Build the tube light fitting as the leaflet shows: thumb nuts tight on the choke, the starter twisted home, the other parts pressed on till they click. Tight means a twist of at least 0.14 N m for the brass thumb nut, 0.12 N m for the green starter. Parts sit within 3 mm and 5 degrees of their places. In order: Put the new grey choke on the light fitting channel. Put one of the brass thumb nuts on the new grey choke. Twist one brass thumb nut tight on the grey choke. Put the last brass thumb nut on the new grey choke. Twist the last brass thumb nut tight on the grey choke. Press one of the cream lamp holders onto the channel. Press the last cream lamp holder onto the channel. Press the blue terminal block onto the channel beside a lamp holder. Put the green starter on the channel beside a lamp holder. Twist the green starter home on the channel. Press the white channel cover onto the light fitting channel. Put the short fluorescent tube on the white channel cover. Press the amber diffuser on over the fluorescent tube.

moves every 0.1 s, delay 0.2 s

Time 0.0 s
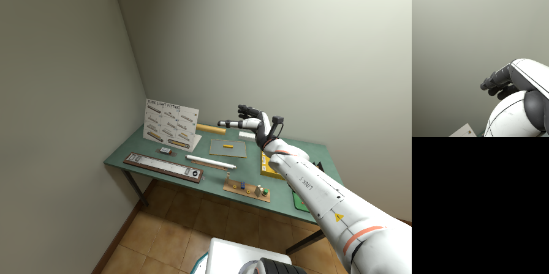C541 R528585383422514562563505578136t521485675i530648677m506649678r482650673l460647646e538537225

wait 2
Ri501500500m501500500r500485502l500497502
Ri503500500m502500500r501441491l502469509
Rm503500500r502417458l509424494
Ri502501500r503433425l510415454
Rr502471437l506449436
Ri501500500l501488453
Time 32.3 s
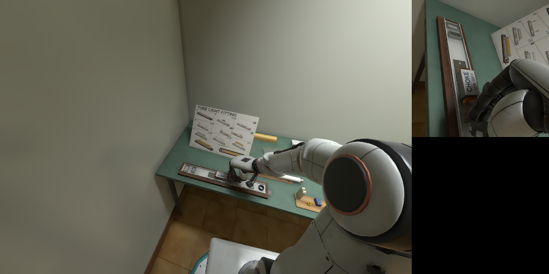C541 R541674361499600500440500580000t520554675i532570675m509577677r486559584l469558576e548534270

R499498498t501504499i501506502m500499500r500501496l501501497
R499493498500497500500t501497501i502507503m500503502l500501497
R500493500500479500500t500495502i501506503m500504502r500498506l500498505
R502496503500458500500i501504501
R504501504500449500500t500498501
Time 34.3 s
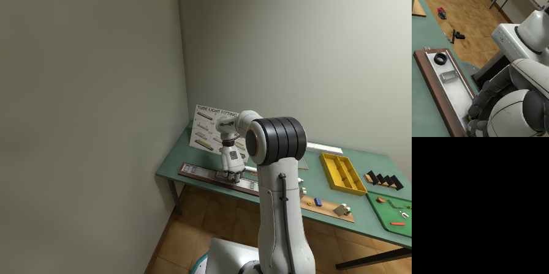C541 R538673365500600499528500404002t522554676i534577677m509579678r486557594l470555585e537553310

R506509500501552501500
R506509499501554501500i501505502
R505509498501554501500
R505509498501553501500i501506502m500501501
R505509497501552502500i501507503
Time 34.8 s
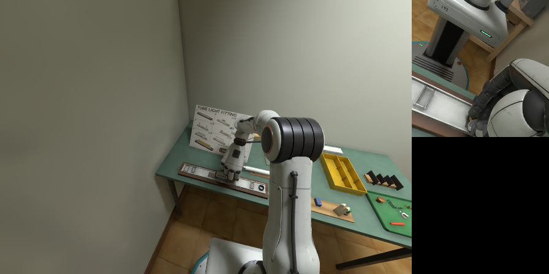C541 R540673365501600499449500414001t522554676i533575677m509578677r486557594l470555585e546553311

R504509496501552501500i501508503
R503509496501553500500m500500501
R502509495501553500500i502509503m500500501
R501509495501553500500
R501509495501553500500i502510504m501500502
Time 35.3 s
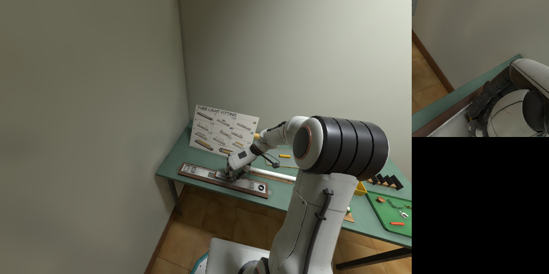C541 R541673363500600499400500496002t522554676i533576677m509579677r486557594l470555585e554544297

R500509496501552499500
R499509496500548499500i502511504m500501502
R500509496500531499500i502512503
Rm500503501
Ri503512503m500503501
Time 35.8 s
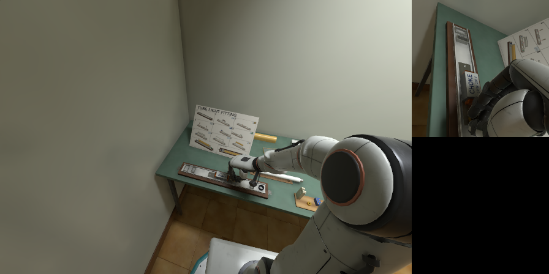C541 R540673361499600500437499578001t522554676i533576678m509577678r486557594l470555585e549534273

R502509499499501499500i503512503m500503501
hold
R501509499499500499500i502512503
R501508499
R501502499
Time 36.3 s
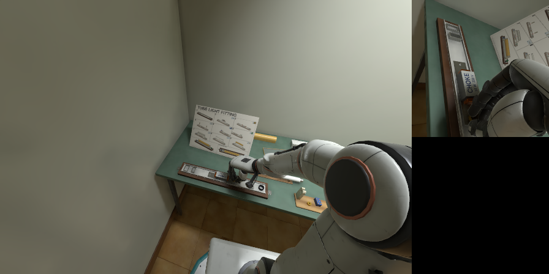C541 R540673361499600501440499580003t522554676i534578678m509578678r486557594l470555585e548534270

R501496499499497499500
R501495502500478499500
R502497504500459499500i499496499m500499499
R503500504499449500500i498491498
R503501504499448500500i498491498m500499499
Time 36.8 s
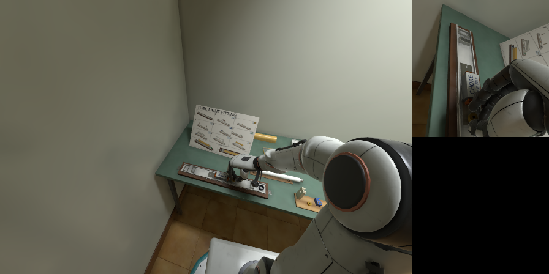C541 R541672361500600501417500556008t522554676i535588680m509580679r486557594l470555585e550535275

R502501504499448500500
R500501504498449500500i500498499
R499501504499448500500
R499501504499448500500
R497500503499448499500
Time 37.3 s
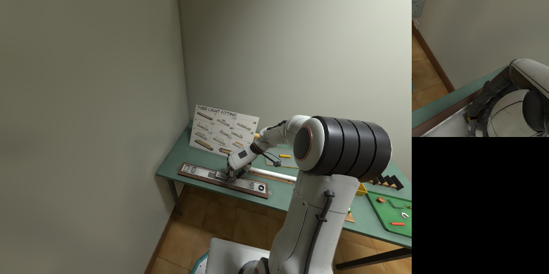C541 R541672363500600501404500471003t522554676i533579678m509579678r486557594l470555585e554543295

R496500503499448499500
R496500502499448499500
R496500501500449499500
R494499499500448499500
R494500499500451498500
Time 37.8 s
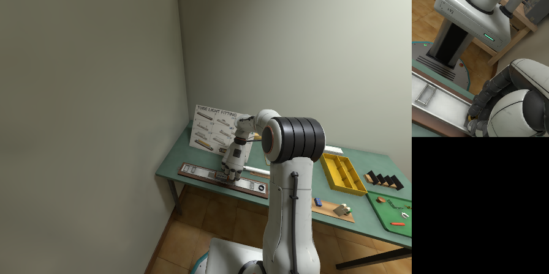C541 R540672365499600500472500404003t522554676i534579678m509579678r486557594l470555585e546553310

R497506499500470498500
R500511499500493499500
R503510499501521500500
R505509500501542500500
R506509501500552501500i501504502
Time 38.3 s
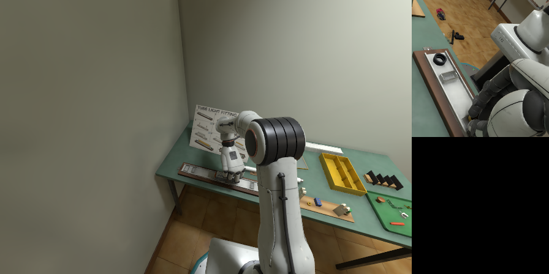C541 R539673365500600499523499403002t522554676i533576677m509578677r486557594l470555585e537554311

R506509500500553501500
R506509498501553501500i501506502m500500501
R506509497501553501500i502506503
R505509496501552501500i502507503
R505509496501553500500i502508503m500500501
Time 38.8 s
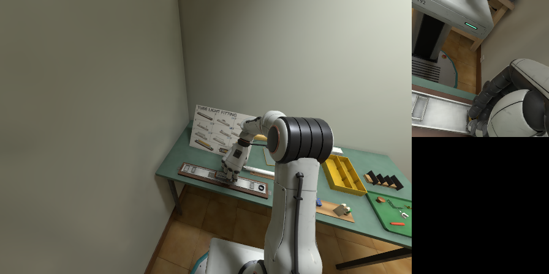C541 R540674364500600499426499432001t522554676i533575677m509579677r486557594l470555585e551551307

R504509495501553500500m500500501
R503509494501553500500i502509503
R502509494500553500500i502509503
R501509494500553499500i502510503m499500501
R499509494500553499500
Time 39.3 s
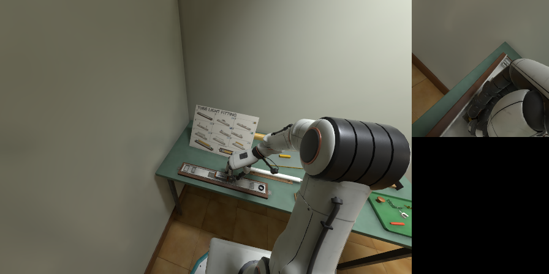C541 R541673363499600500401499515002t522554676i533576677m509579678r486557594l470555585e555542292

R499508494500549499500i502511503
R500501495500531499500i502511504
R501495497500507499500i502512504
R501495501500479499500m501500501
R503497504500458499500i500498499m501500499
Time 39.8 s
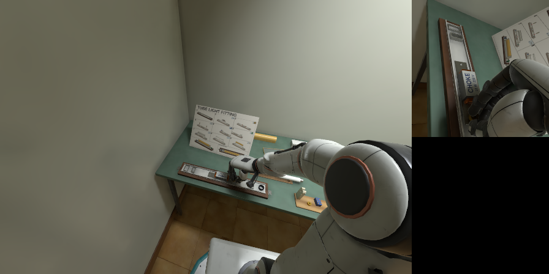C541 R540673360499600500440499580005t522554676i534582679m508579679r486557594l470555585e548534270

R503500504500450499500i499492497
R503501504499448500500
R502501504499448500500i499496499
R501501504499448500500
R499500504499448500500
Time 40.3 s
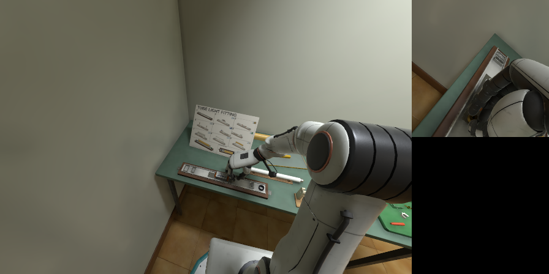C541 R541672362500600501401500510004t522554676i534580678m509579678r486557594l470555585e553539286

R498500504499448500500
R497501503499448499500
R496501502499448499500
R495500502499449499500
R495499501499448499500
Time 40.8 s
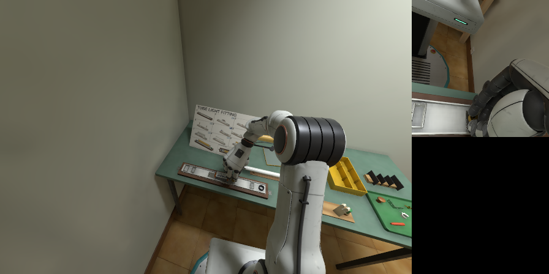C541 R541672364499600501437500422003t522554676i534579678m509579678r486557594l470555585e550550306

R495499500500449498500
R495500499501451498500
R496506499500469499500
R499511499500493499500
R503510500500521499500
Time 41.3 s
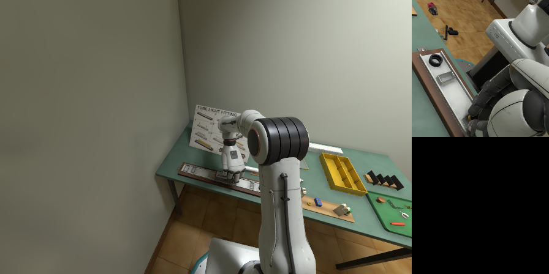C541 R538673365499600500525500403003t522554676i534579678m509579678r486557594l470555585e538553310

R505510500501543500500
R506509500501552501500
R506509500501553501500i501505502
R506509499501553501500
R505509497501553501500i502506502m500499501
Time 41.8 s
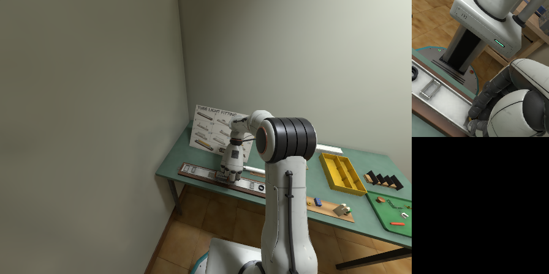C541 R540673365501600499458500409002t522554676i533575677m509579677r486557594l470555585e546554311

R505509496501552501500i502507502
R505509496501553501500
R504509495501552500500i502508503m499500501
R503509495501552500500i502508503
R502509494501554500500i502509503
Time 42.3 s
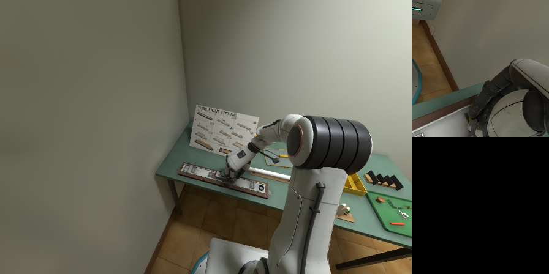C541 R541674363500600499403499476002t522554676i533576677m509579677r486557594l470555585e554546301

R501509494500553499500
R499509495500553499500i502510503
R499509495500548499500i502510504m500501502
R501508495500531499500i502512504
Ri502512504
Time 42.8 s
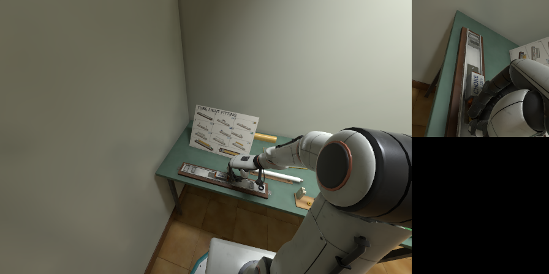C541 R540674362499600500427499568001t522554676i533575677m508577677r486557594l470555585e551536277

Rm501501501
R501510499499501499500i502511503
R501510499499501499500
Rm500502501
hold
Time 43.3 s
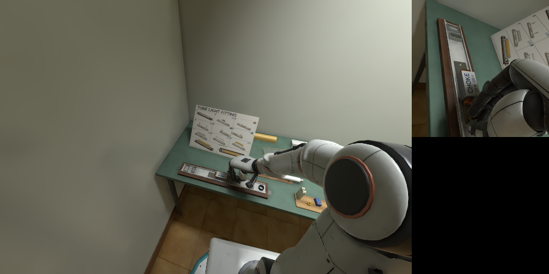C541 R540674361499600501440499580002t522554676i533577678m509578678r486557594l470555585e548534270

R501507499i502512503
R501500498
R501495500499492499500
R501495502500472499500i502507502
R503498504500455499500i499493498m500499499
R503500504499448500500i498490498
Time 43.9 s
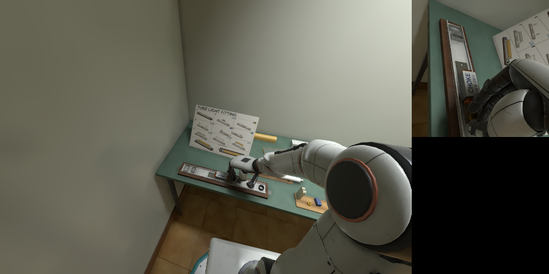C541 R540672360500600500436499577008t522554676i535588681m509580679r486557594l470555585e548534269

R503501504498448500500i498492498
R501501504499449500500i499496499
R500501504499448500500
R499500504499449500500
R498500504499448500500
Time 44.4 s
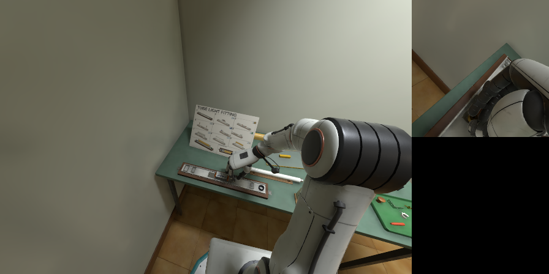C541 R541672362500600501400500494003t522554676i534579678m509579678r486557594l470555585e554542292

R497500503499448499500
R496500503499448498500
R495500502499448499500
R495500500500448499500
R495500499500448499500
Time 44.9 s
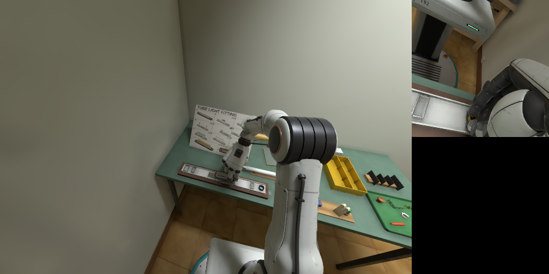C541 R540672364499600501451500413003t522554676i533578678m509579678r486557594l470555585e547552309

R495501499500457498500
R497507499500477498500
R500511499500501499500
R503510500501528500500
R504509501501546500500i501502501
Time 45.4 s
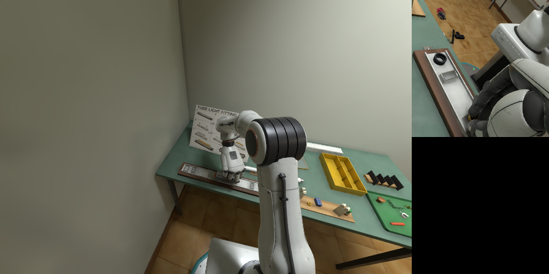C541 R538673365500600499528499404003t522554676i533578678m509579678r486557594l470555585e536553310

R505509500501553501500i501504501
R506509499501553502500
R506509498501553501500i501505502
R506508498501553501500i502506502m500501501
R505508496501553501500
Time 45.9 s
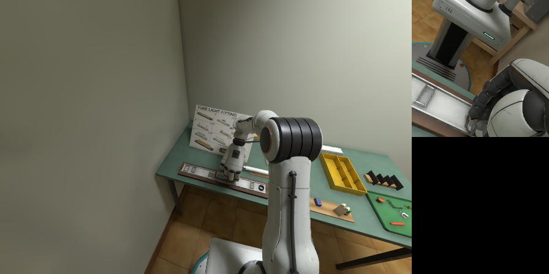C541 R540674364500600499444500417002t522554676i533576677m509578677r486557594l470555585e549552309

R505508495501553500500i502507502
R504508495501552500500i502507503
R503508494500553500500i502507503m500500501
R502508494500552500500i501508503
R500508493500552499500i501508503m499499501
